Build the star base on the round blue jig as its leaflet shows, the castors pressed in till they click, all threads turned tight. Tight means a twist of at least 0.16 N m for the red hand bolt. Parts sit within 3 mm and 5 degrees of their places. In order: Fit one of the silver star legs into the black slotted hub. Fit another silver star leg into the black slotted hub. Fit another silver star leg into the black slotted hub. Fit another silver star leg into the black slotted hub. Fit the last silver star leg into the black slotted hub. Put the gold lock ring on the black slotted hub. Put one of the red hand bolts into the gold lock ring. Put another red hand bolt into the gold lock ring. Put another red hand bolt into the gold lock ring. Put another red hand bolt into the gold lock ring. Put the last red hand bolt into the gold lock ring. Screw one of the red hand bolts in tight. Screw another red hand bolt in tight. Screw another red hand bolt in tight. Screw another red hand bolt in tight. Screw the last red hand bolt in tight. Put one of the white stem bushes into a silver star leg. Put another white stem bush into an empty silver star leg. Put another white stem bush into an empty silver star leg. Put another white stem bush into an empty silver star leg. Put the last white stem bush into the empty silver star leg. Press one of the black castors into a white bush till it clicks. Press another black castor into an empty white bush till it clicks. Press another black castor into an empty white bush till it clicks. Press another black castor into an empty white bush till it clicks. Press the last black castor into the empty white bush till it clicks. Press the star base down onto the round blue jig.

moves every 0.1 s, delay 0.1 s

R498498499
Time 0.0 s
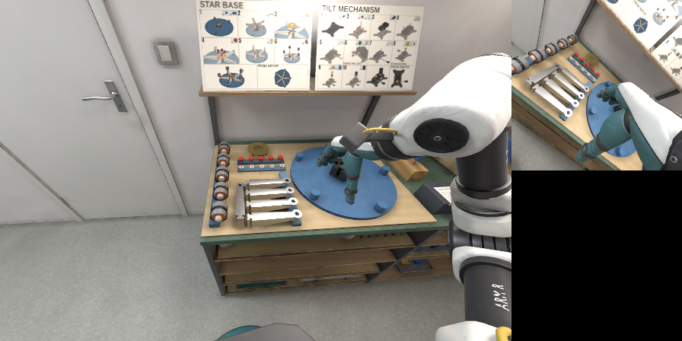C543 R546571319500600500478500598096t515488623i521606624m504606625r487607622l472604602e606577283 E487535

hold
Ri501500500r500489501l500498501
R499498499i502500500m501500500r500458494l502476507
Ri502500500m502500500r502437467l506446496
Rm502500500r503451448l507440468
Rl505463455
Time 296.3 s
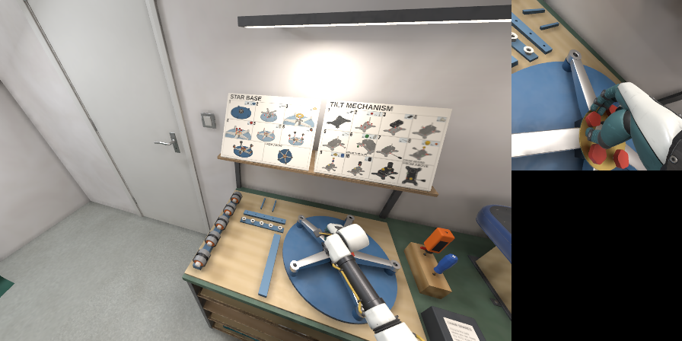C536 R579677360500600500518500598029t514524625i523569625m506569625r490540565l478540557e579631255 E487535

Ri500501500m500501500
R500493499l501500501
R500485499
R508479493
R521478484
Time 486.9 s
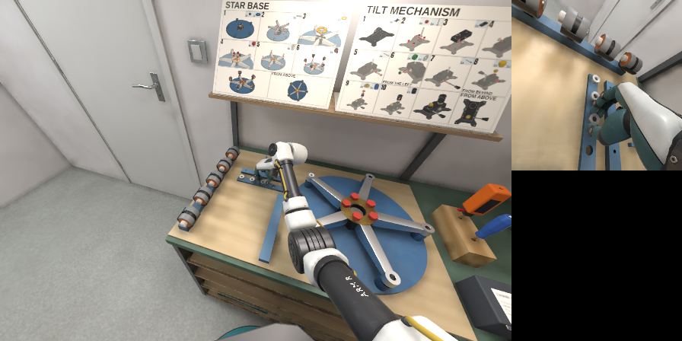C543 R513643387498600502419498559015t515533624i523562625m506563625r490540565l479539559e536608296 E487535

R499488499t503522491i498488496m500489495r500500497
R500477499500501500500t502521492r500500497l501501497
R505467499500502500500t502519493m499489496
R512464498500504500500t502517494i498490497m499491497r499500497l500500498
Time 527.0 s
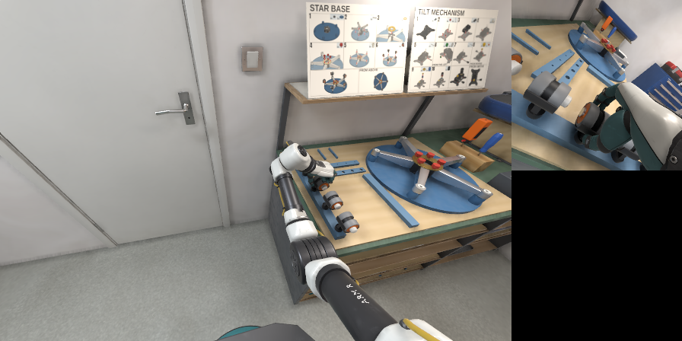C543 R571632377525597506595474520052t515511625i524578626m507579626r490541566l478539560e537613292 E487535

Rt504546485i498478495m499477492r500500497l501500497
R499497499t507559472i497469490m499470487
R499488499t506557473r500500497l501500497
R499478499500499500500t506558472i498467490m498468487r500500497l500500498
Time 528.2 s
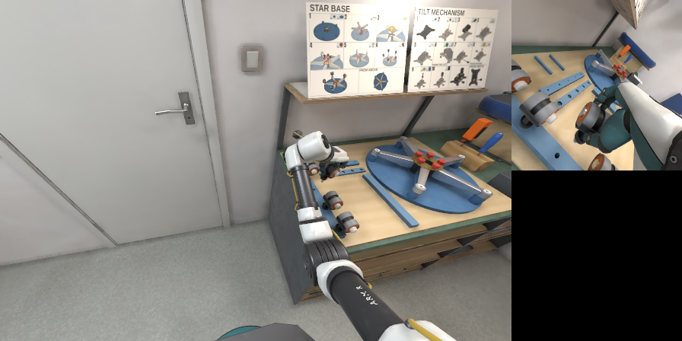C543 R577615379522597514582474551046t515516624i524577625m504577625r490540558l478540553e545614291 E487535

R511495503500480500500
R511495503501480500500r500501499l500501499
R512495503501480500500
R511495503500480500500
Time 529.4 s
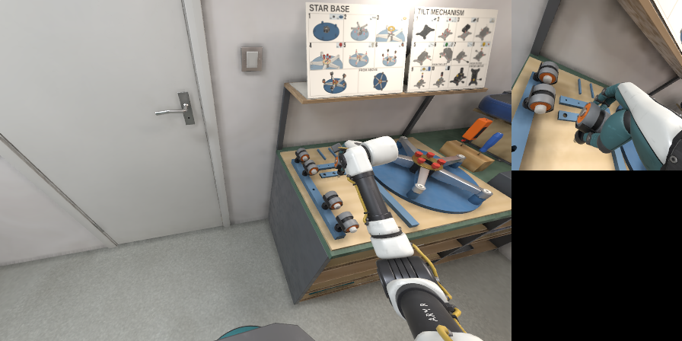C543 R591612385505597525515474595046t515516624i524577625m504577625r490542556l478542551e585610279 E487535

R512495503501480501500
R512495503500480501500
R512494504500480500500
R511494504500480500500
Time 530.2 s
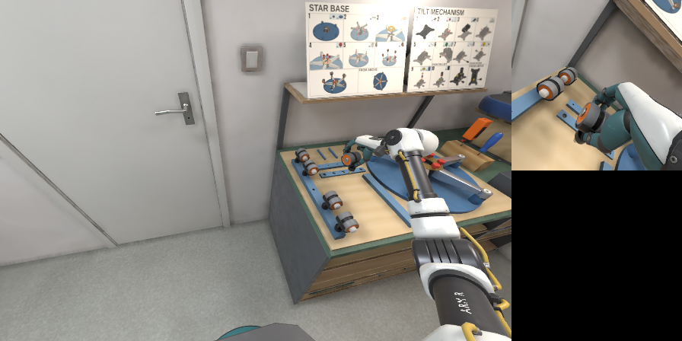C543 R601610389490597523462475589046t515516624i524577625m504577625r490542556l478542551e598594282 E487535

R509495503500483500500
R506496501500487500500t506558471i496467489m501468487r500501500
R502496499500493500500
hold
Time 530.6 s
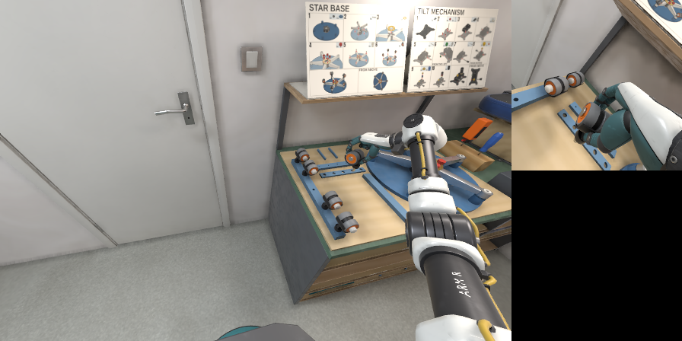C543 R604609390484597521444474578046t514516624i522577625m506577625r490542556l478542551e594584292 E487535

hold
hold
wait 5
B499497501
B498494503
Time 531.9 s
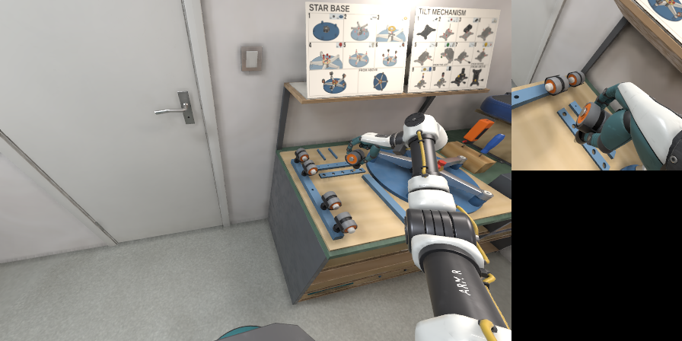C543 R605609390485597520443474578046t513516624i521577625m507577625r490543556l478542551e594583292 E487535

B492477511
B491475513
B489472514
B488469516
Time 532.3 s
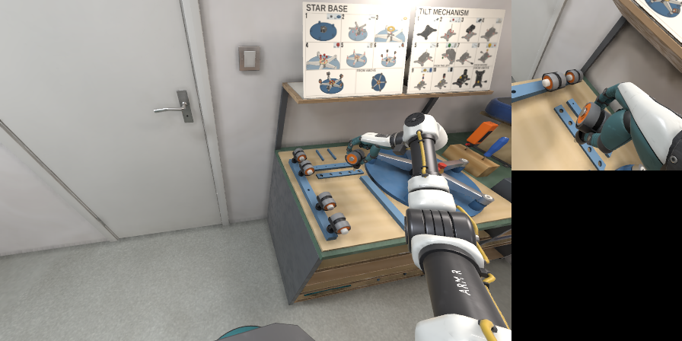C543 R604609390484597520443474578046t513516624i521577625m507577625r490543556l478542551e593583293 E487535

B487466517
B487464518
B486461519
B485459520
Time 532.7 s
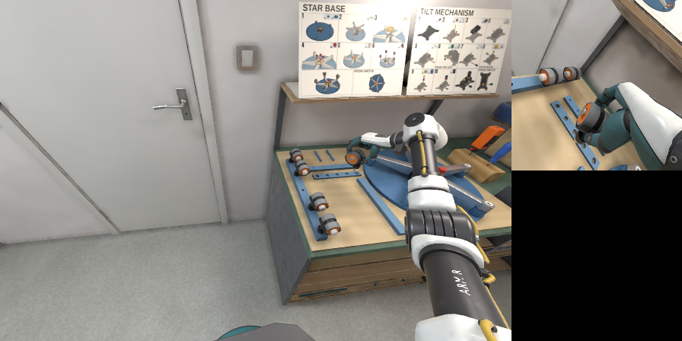C543 R604609390485597521443474578046t513516624i521577625m507577625r490543556l478542551e593583293 E487535

B485458521
B484456522
B484455523
R498497498 B483453524
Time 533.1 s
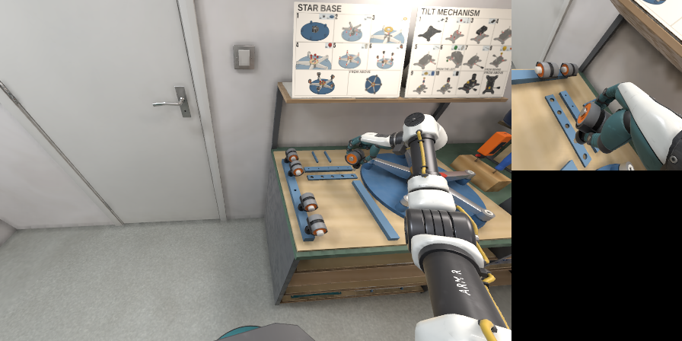C543 R604609390484597521443474578046t513516624i521577625m507577625r490543556l478542551e593583293 E487535

B483453524
B483453524
B483452524
B482451524
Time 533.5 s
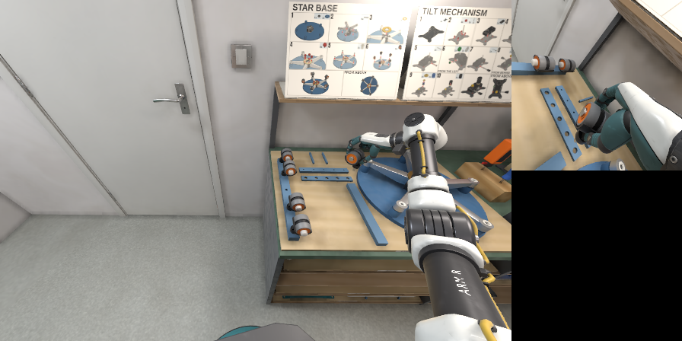C543 R604609390484597520443474578046t513516624i521577625m507577625r490543556l478542551e593583293 E487535

B482451524
B482451524
B483451524
B483453524
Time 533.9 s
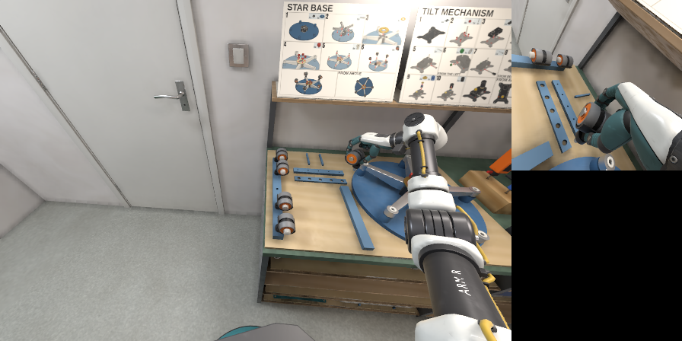C543 R604609390484597521443474578046t513516624i521577625m507577625r490543556l478542551e593583293 E487535

B483454523
B483455523
B484456522
B485458521
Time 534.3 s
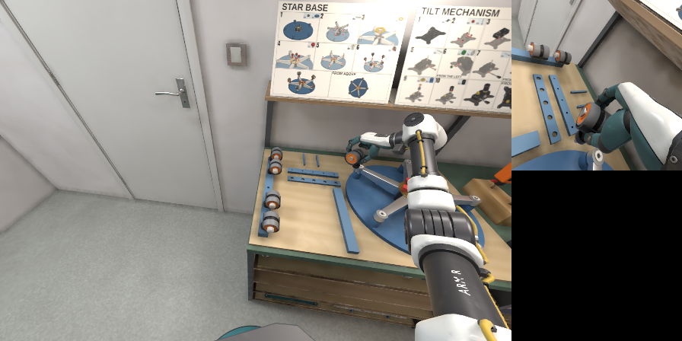C543 R604609390484597520443474578046t513516624i521577625m507577625r490543556l478542551e593583293 E487535

B486460520
B486462519
B487464518
B488466517
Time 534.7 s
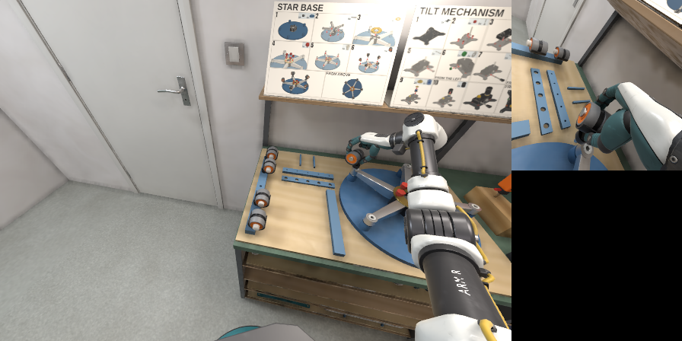C543 R604609390484597520443474578046t513516624i521577625m507577625r490543556l478542551e593583293 E487535

B489469516
B489472514
B490475513
B492478511
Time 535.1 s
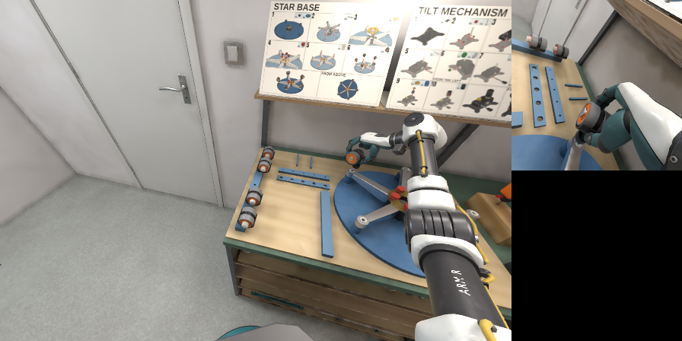C543 R604609390484597520443474578046t513516624i521577625m507577625r490543556l478542551e593583292 E487535

B493481509
Rt509557471i499467490 B494484508
B495487507
B497491505
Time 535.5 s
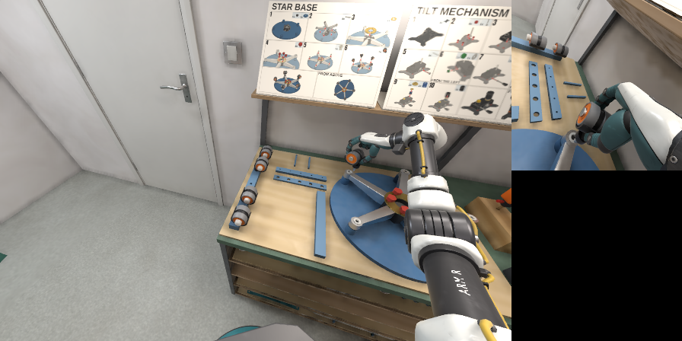C543 R604609390484597520443474578046t514516624i522577625m507577625r490543556l478542551e593583293 E487535

B498494503
hold
hold
hold
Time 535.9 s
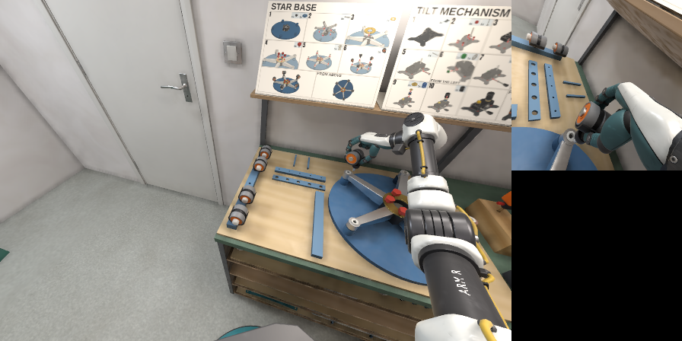C543 R604609390484597520443474578046t515516624i523577625m508577625r490543556l478542551e593583293 E487535

R496499499501499500500
R494501500501499501500
R492503501501499502500
R493503500502499501500
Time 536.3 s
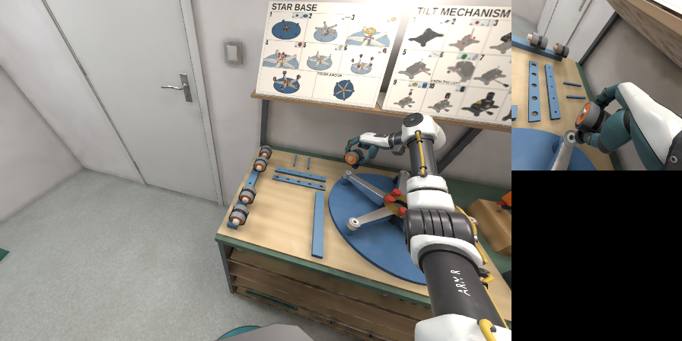C543 R603610391484596521442474577046t515516624i523577625m508577625r490543556l478542551e593584293 E487535

R494502499
R497501498
R499501498
R499502498
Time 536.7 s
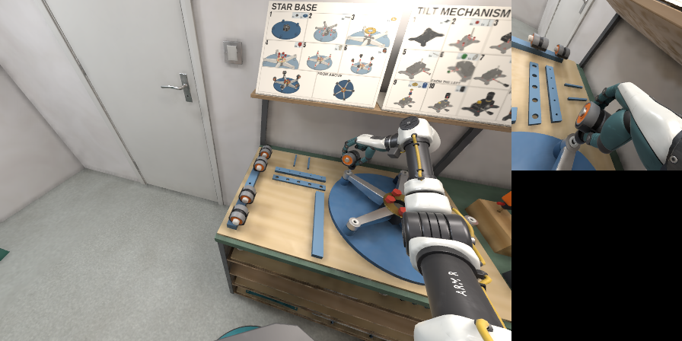C543 R601612391483596522442472576046t515516624i523577625m508577625r490543556l478542551e592585292 E487535

R499503499
R499504498
hold
hold
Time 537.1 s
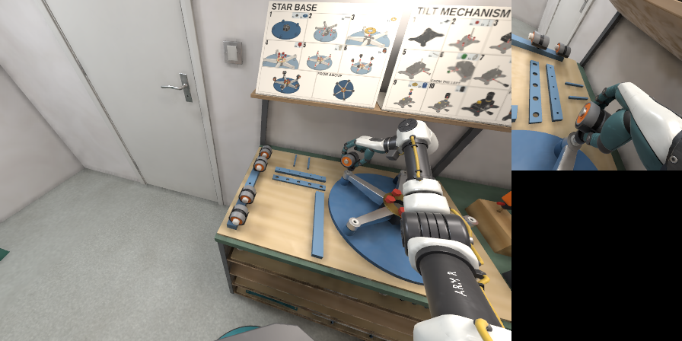C543 R601614392483596522442472576046t515516624i523577625m508577625r490543556l478542551e592586292 E487535

R499497498
hold
hold
hold
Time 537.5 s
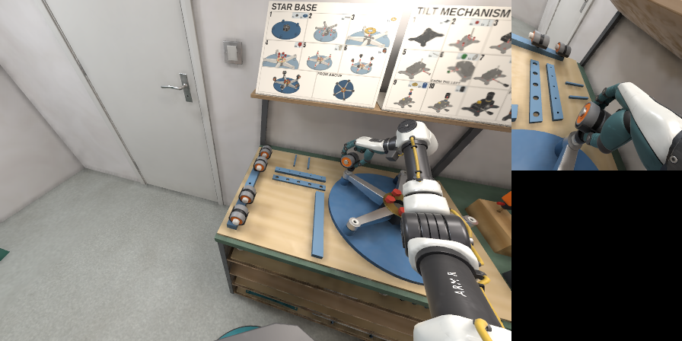C543 R601614392483596522442472576046t515516624i523577625m508577625r490543556l478542551e592586292 E487535

R498501498
R498504498
R499506498
R499505498
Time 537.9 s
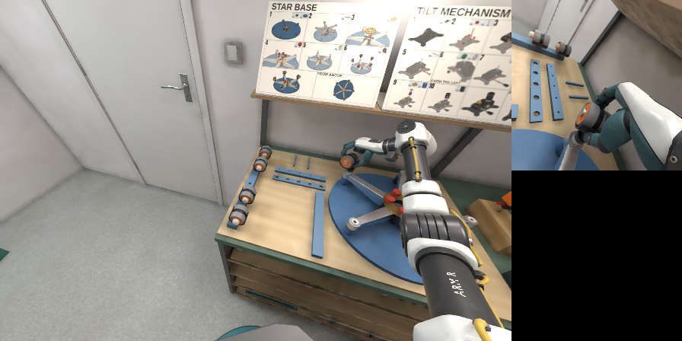C543 R601615392483596522442472576046t515516624i523577625m508577625r490543556l478542551e592586292 E487535

R498505498500500501500
R498505498
R499506498501500501500
R498508498
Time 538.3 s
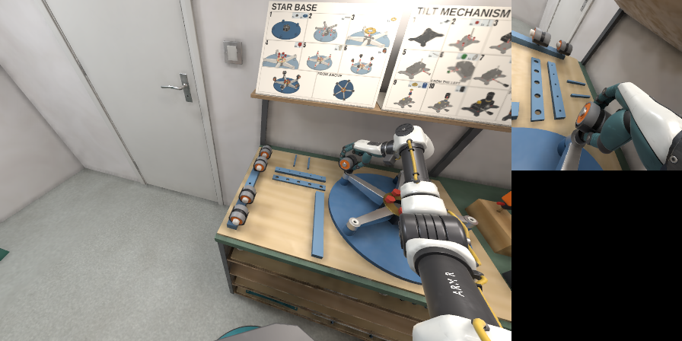C543 R601618392482596522442471576046t515516624i523577625m508578625r490543556l478542551e592586292 E487535

R498511499501500501500
R498513499501500501500m497466486
R498515499501500502500
R499516499
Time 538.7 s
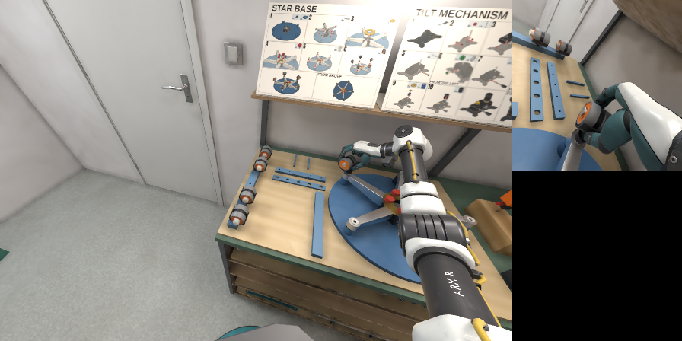C542 R601619393481595525442469576046t514517624i523578625m507578626r490543556l478542551e592587293 E487535

R499515499
hold
hold
R499510499
R499506499497501499500
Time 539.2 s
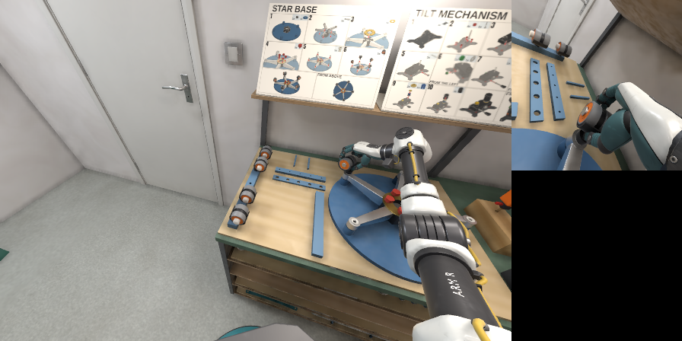C542 R601619393480594526442467575046t514517624i522578625m504578625r490543556l478542551e592587293 E487535

R499502499
R500499498497500498500t506546483i500474494m501474491
R500499498t502517497i500491499m501491498
Rt500499500i499501500m500501500
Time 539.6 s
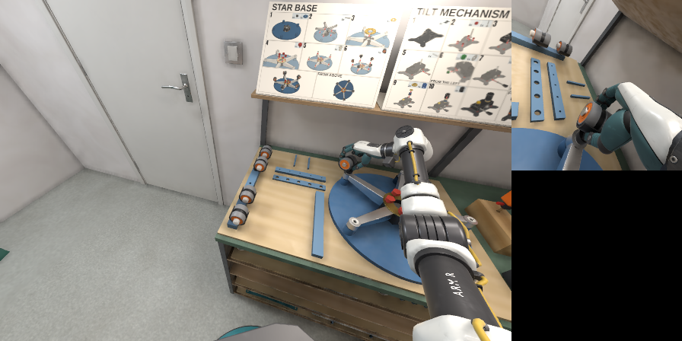C542 R601619392481595524442469575046t514517624i522578625m504578625r490543556l478542551e592587293 E487535

Rt499498499i499504500m499504500
Rt499497499i499506500m499505500
Rt500486500i501514500m500513500r500499502l501498503
Rt501489501i502511500m501512500r500498506l500499503
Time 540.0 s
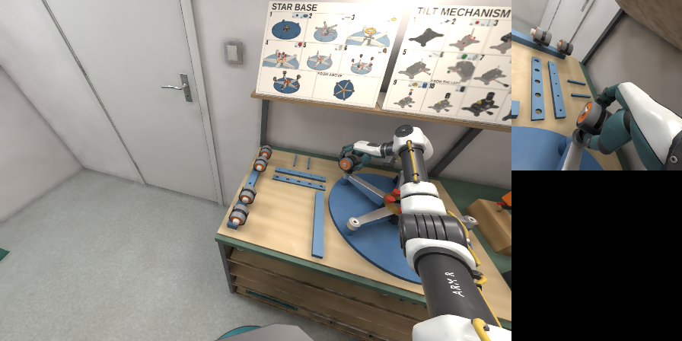C543 R601619392482596523442471576053t514514623i521582625m504582625r490543556l478542551e592587292 E487535

Rt501495501i502503500m502505500r500499504l501498506
R498496498t501496500i501502500m502503500l500499503
R499488498r500500502l501498503
R499477498l501499503
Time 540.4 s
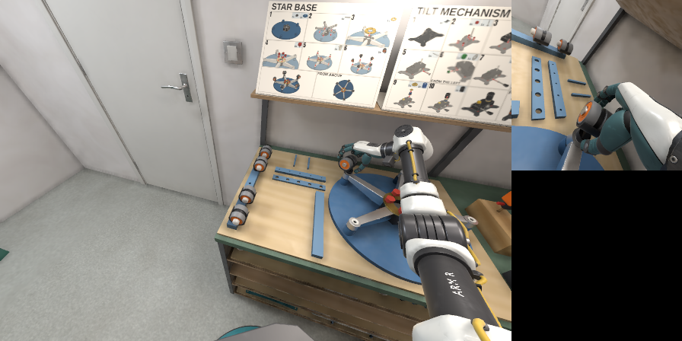C543 R601619392482596523442471576073t515503624i523591626m506592626r490541561l478540556e591587292 E487535

R499467498t500499500r500500502
R497462496500501500500r500500502
R492463491500503500500r500500502l500500501
R485470483500506500500r500500502
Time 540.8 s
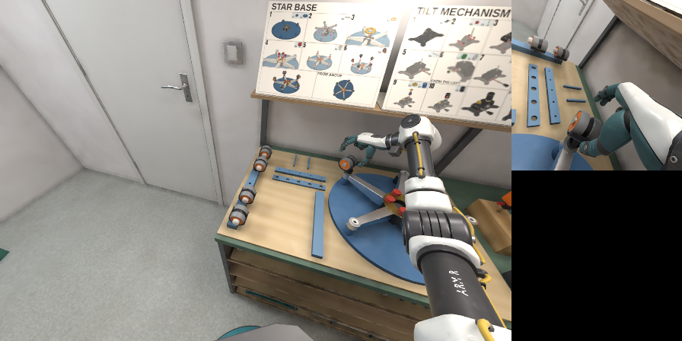C543 R601608392482596523442471576078t515500624i523593626m506593626r490541563l479539559e593584292 E487535

R477487476499508500500
R471502472499509501500r500499501
R466512470499510501500
R461512466498512501500
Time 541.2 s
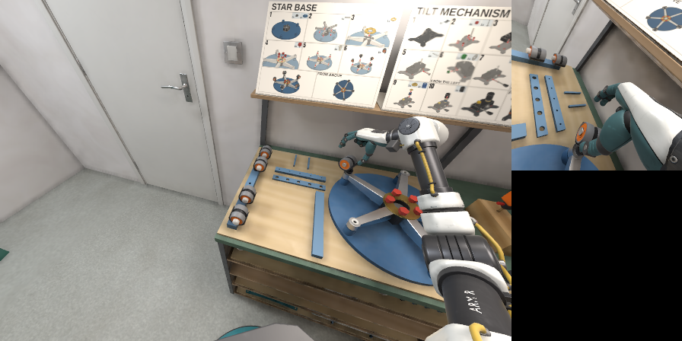C543 R593602384485596524451472582078t515500624i523593626m506593626r490541565l479539559e602590279 E487535

R455510463498514501500
R450508463498515501500
R449506466497514502500
R452505472497514503500
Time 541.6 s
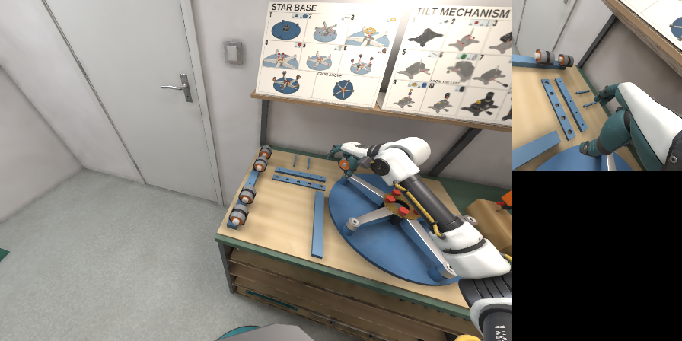C542 R576607370489596524467474591078t515500624i523593626m506593626r490540566l479539559e610593263 E487535

R456504477497514502500
R459504482497513501500
R461503487497511501500
R462503491497510502500
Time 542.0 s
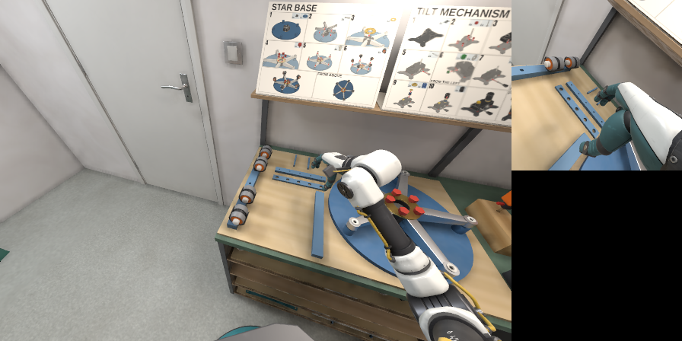C542 R558610360491597523486476596078t515500624i523593626m506593626r490540566l479539559e592614265 E487535

R462503495497511502500
R460504500496511502500
R458504505495511503500
R456504515495511504500
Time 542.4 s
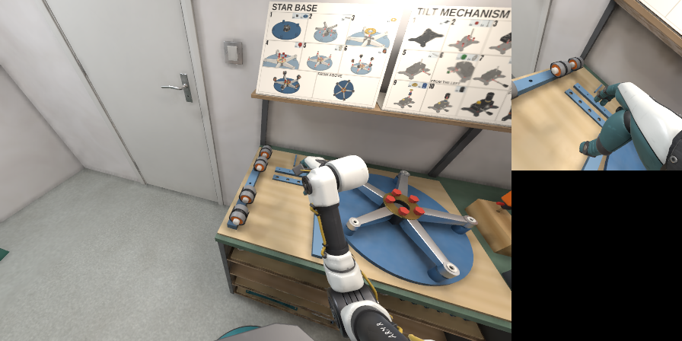C542 R543612358490597520503480598078t515500624i523593626m506593626r490540566l479539559e554628271 E487535

R455505525495511504500
R457506536495510505500
R462505543495509505500
R469505549496507505500
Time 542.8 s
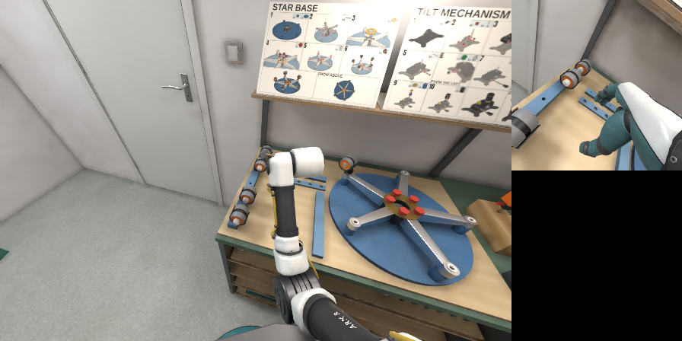C542 R526614368486598514519488598078t515500624i523593626m506593626r490540566l479539559e526622278 E487535

R474505552497505506500
R479506554497504506500
R483506554497503506500
R488506545498502504500
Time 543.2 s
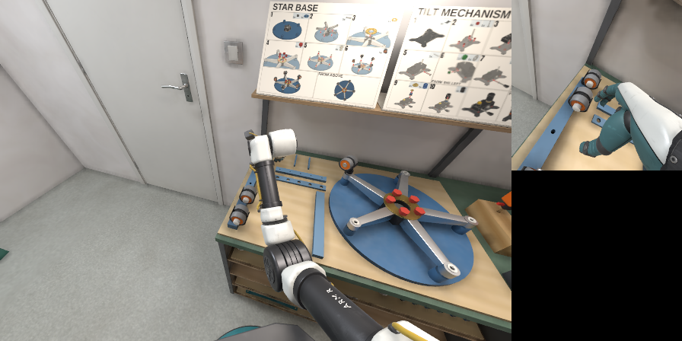C543 R514617388480597509527496596078t515500624i523593626m506594626r490540566l479539559e521610290 E487535

R493507532499502503500
R496505517
R499501506
hold
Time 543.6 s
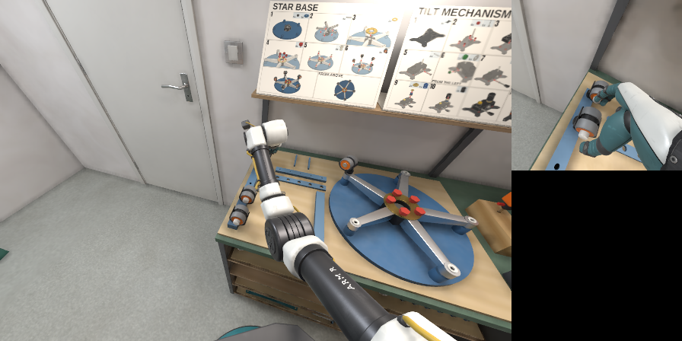C543 R510620402476597507529501596078t515500624i523593626m506594626r490540566l479539559e522598299 E487535

hold
hold
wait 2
R500499500
hold
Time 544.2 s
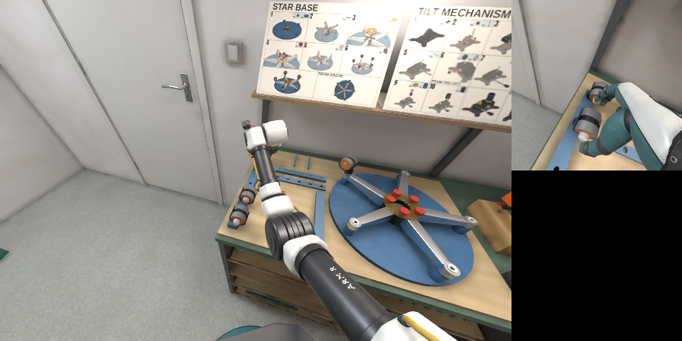C543 R510621403476597507530500596078t515500624i523593626m506594626r490540566l479539559e522599299 E487535

hold
hold
R499505500
R498512500501499501500
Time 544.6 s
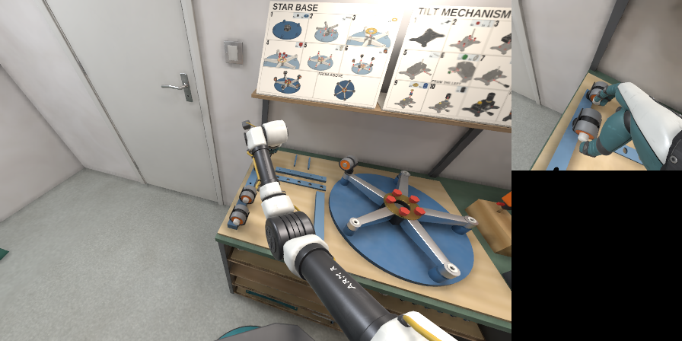C543 R510621403476597507530500596078t515500624i523593626m506594626r490540566l479539559e522598300 E487535

R498518500
R499518500
R499516499
R499513498
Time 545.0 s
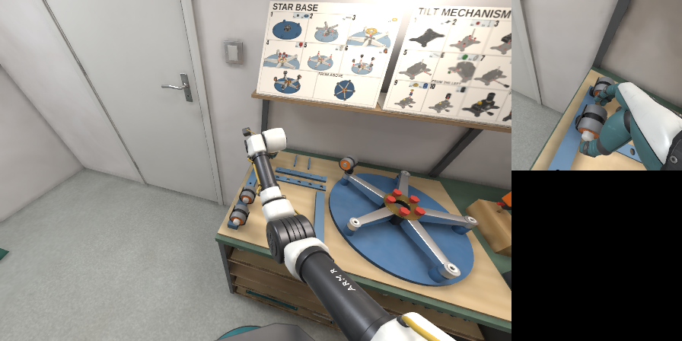C543 R510628404475596508529500596078t515500624i523593626m506594626r490540566l479539559e523600299 E487535

R499507498
R500502499
hold
Rt500506500i500496500m500495500
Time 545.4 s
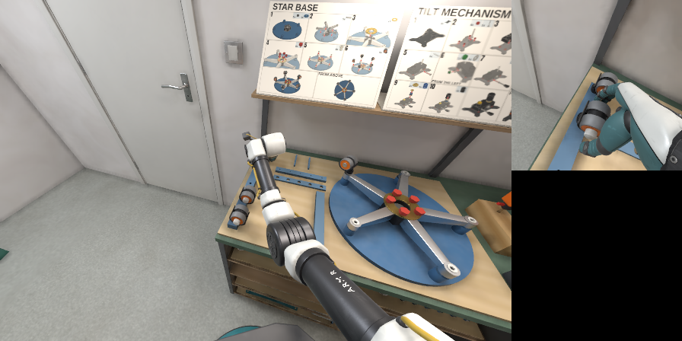C543 R510632404475596508529500596078t515500624i523593626m506594626r490540566l479539559e523602298 E487535

hold
Rt500506500m500495500
Rt500505500i500496500m500495500
Rt500505500m500495500
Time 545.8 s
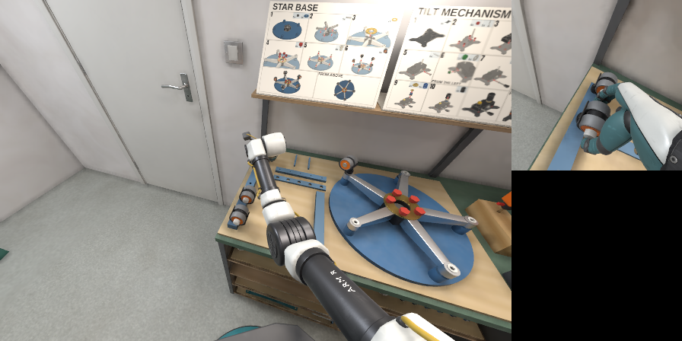C543 R510632404475596508529500596068t515506624i523590626m506588626r490540566l479539559e523601298 E487535

Rt500501500i500496500m500500499
Ri500496499
Rt500511500i500496500m500494499
Rt502537494i499485499m500482497r500500498l500501498
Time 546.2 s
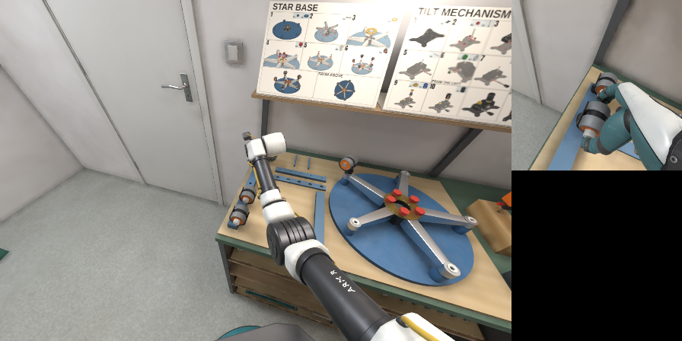C543 R510632404475596508529500596065t515507624i524586625m506587625r490540566l479539559e523601298 E487535

Rt505556481i498474496m499472493r500500497l501500497
R499496498t506560475i498469494m499469490l501500497
R500489499t506561473i497469493m500465489r500500497l501501497
R500478499i497468493r500500497l500500497
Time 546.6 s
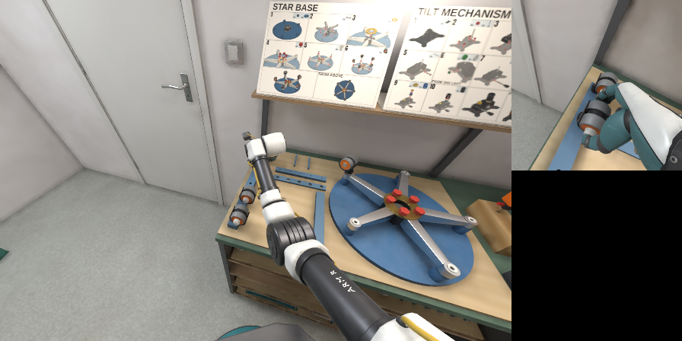C543 R510631404474596508529500596058t516512625i524584625m505587625r490540563l479539556e523601298 E487535

R503466500r500500497l500500498
R509461501500498500500r500500497l500500498
R526469505500494500500
R542482508500490500500
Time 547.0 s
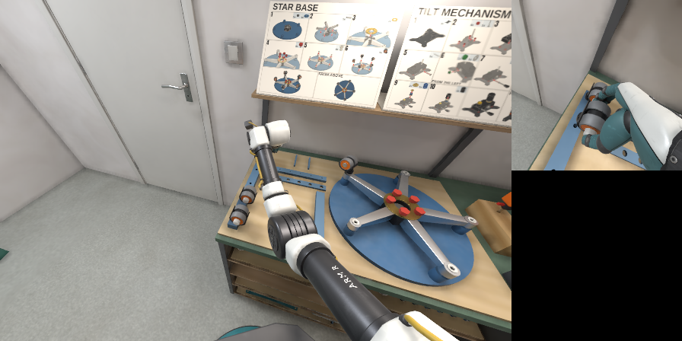C543 R513619404474596507527500596058t516511625i525583625m506586625r491540559l479539553e524598300 E487535

R554488508500488500500r499501498l500501499
R555487504500488500500
R554486500501489500500
R553485495501489500500r500501499l500501499
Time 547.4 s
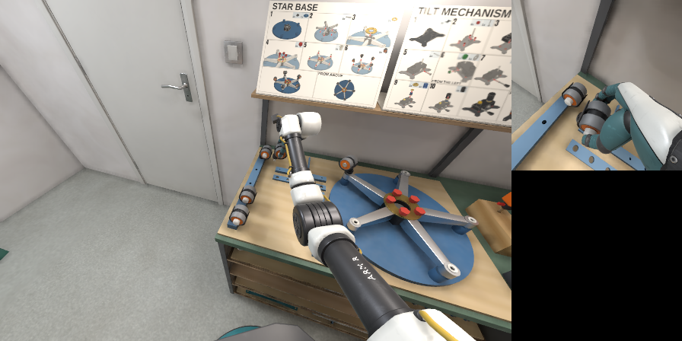C543 R534615407474596503511500599058t516511625i525583625m506586625r490541557l479540552e538595305 E487535

R553486491500489499500
R553486487500490500500
R552487483500491500500r500502499
R551487478500492500500
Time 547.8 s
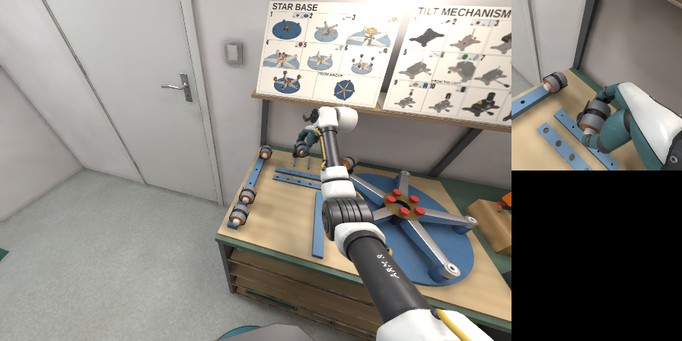C543 R556610403473596499496500600058t516511625i525583625m506586625r490542556l478541551e555592306 E487535

R548487474500493500500
R547486471500494500500
R544487468500494500500
R543487466500495500500
